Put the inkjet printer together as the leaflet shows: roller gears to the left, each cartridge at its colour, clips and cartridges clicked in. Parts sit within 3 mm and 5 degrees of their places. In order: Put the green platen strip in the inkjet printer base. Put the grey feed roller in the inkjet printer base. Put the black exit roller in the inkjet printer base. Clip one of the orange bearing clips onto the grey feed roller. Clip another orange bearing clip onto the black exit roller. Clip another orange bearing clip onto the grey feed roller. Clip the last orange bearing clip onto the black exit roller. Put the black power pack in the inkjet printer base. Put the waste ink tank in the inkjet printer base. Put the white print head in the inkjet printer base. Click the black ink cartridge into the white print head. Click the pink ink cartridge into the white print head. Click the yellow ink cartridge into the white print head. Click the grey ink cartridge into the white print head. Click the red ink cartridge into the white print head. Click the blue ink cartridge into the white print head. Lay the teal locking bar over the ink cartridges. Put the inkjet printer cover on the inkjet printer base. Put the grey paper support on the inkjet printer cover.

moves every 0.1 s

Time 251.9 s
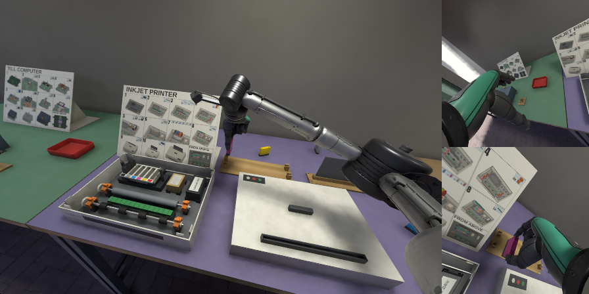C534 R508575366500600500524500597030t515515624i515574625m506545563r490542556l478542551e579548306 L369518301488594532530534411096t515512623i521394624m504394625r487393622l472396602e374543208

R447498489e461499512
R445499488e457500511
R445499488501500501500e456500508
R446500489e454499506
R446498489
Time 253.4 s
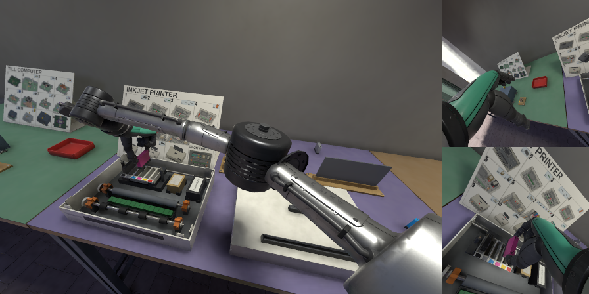C534 R438582352499600500523500597030t514515624i515574625m506545562r490543556l478542551e515541302 L369519301488594531530534411096t515512623i521394624m504394625r487393622l472396602e374544208

R501499500
hold
Rt502521497
R500501499
R500503497
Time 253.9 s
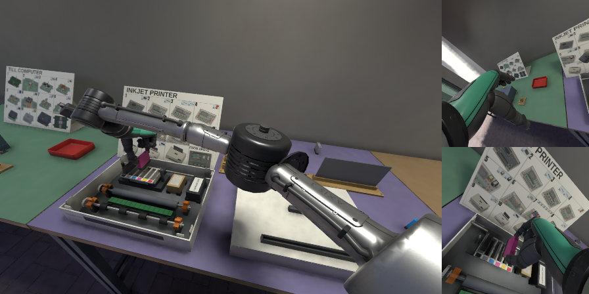C534 R439583352499600500523500597030t514515624i515574625m506545562r490543556l478542551e515541303 L369519301488594532531534411096t515512623i521394624m504394625r487393622l472396602e374544207

R500504496e503500501
R500504496501500501500e504499503
R501503497e504499503
R501504497e503501502
R501503498e502501501
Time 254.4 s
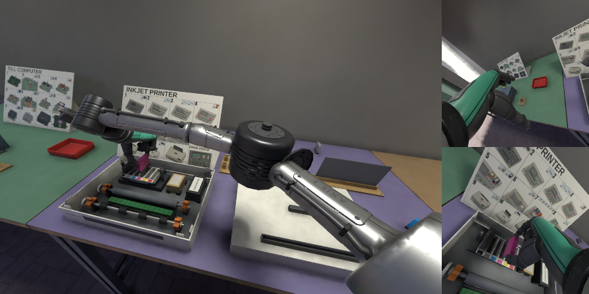C534 R439585349498600501523499597030t514515625i515574625m506545562r490543556l478542551e517540303 L369518301488594532530534411096t515512623i521394624m504394625r487393622l472396602e374543208

R500505498e501503500
R500504499
R500505499
R500505500
R500505500
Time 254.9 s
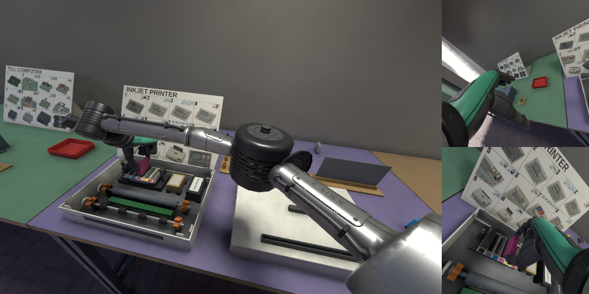C534 R439589349498600501523499597030t514515625i515574625m506545562r490543556l478542551e517541303 L369518301488594532530534411096t515512623i521394624m504394625r487393622l472396602e374543208

R500504500
R500504500
R500504500
hold
hold
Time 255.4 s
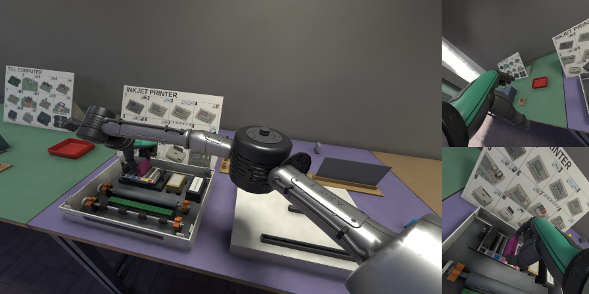C534 R438590349498600501523499597030t514515625i515574625m506545562r490543556l478542551e517543303 L369518301488594532530534411096t515512623i521394624m504394625r487393622l472396602e374543208

R501504500
R501507500499500500500t503531492i504471491m500499501l500500501
R501509500t505540488i506463486
R500511500498500500500t505541487i506462485
R500510501497500500500t504542487i507461485
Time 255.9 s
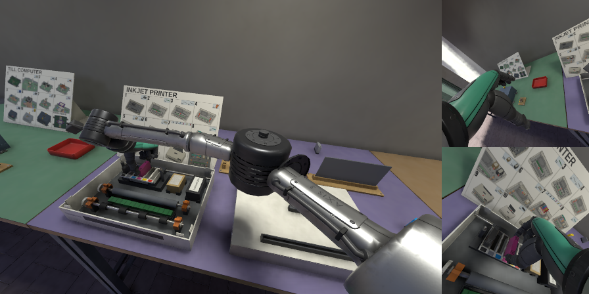C534 R438593350498600500523501597028t515516624i515574625m506544563r490543556l478542551e517544304 L369518301488594532530534411096t515512623i521394624m504394625r487393622l472396602e374543208

R501512501497500500500l501500500
R501515500497500500500
R501517501
R500513501498500500500
R500511500
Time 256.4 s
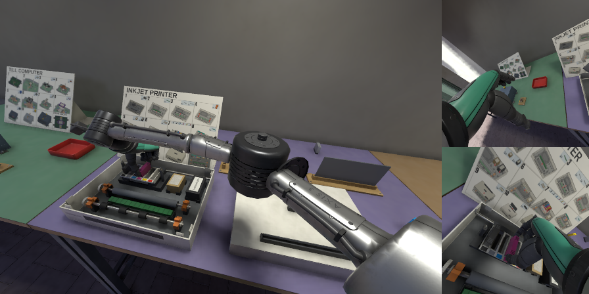C534 R438595350497600497523503597028t515516625i514574625m506544563r490543556l478542551e516545304 L369518301488594532530534411096t515512623i521394624m504394625r487393622l472396602e374544208

R500505500501500499500
R500500499504501499500t503532492i505470491
R500499499t501511498i502489498
R500500499501500500500t500499500i499500500
Rt500499500i498501500
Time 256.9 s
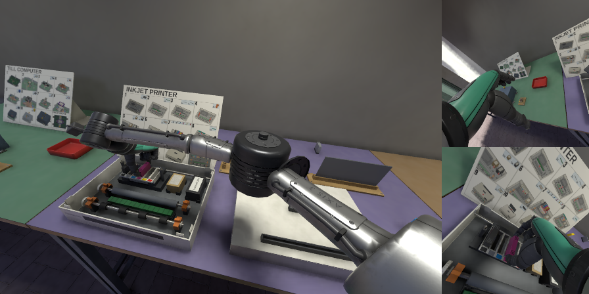C534 R439594349498600501523500597031t515514624i515575625m506544563r490543556l478542551e517545303 L369518301488594532530534411096t515512623i521394624m504394625r487393622l472396602e374543208

Rt500498500i499501500
Rt500498500i500502500
Rt500495500i500505500m500500502r500499501l500499501
Rt500496500i500507500m500499506r500498504l500498504
Rt501499500i501505500m500498507r500499503l500499503
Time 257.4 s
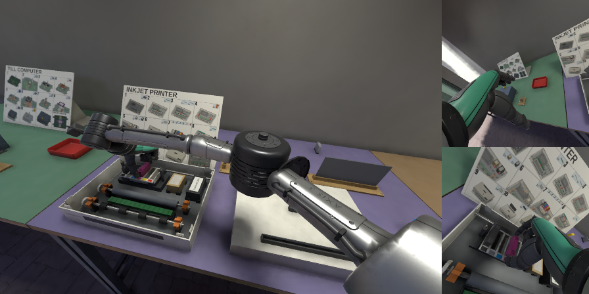C534 R439594349498600501523500597039t514509624i514582625m506544567r490541559l478540553e517545303 L369518301488594532530534411096t515512623i521394624m504394625r487393622l472396602e374543208

Ri501502500m500499507r500499507l501499505
Rt500502500m500500505l501499504
Rl501499504
Rt500501500m500501502r500500502l500500502
Rr500500502l500500502
Rl500500501
hold
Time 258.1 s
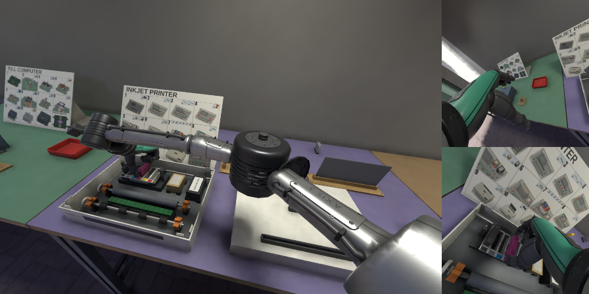C534 R439594349498600501523500597037t515511624i515583625m506544574r490541566l479539560e517545303 L369518301488594532530534411096t515512623i521394624m504394625r487393622l472396602e374543208

hold
R501499500
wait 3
R500488499
R504478500
R520475502e521488511
R539479505t500497500i500503500e540490518
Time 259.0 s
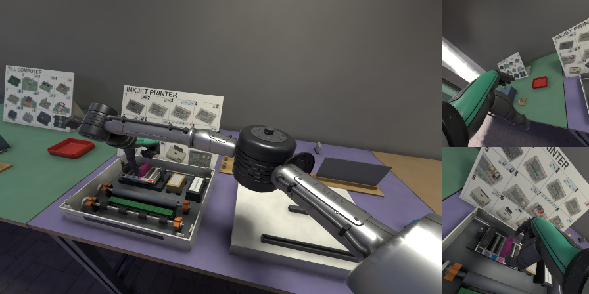C534 R442588349498600501523499597037t515511624i515583625m506544574r490541566l479539560e521542305 L369518301488594532531534411096t515512623i521394624m504394625r487393622l472396602e375543208

R552485508t500495500i500505500e552496519
R556491508i500504500e555500515
R557497508e557502510
R557498508e556502506
R557499509e554503502
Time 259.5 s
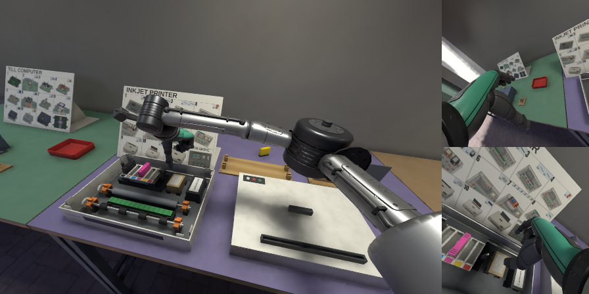C534 R469584353497600502523499597044t515506624i515587625m506544574r490541566l479539560e549541312 L369519301488594532530534411096t515512623i521394624m504394625r487393622l472396602e374544208

R557499510e552503498
R556499513e552502493
R555499515499501499500e546501491
R552499516499507499500e538500490
R549500518499513499500e527501492
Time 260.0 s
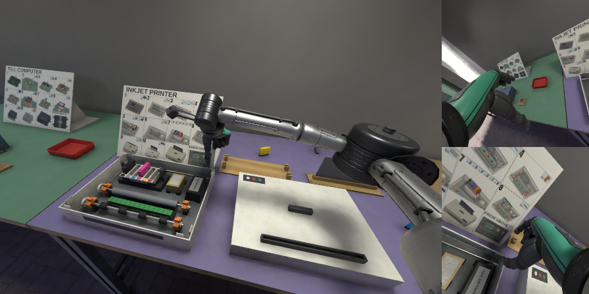C534 R498584360498600501527500596044t515506624i515587625m506544574r490541566l479539560e573541309 L369518301488594532530534411096t515512623i521394624m504394625r487393622l472396602e374543208

R546498520500517500500e519500493
R544499522500519500500e514500495
R543498524500519500500
R543500526500519499500
R541498528500519499500
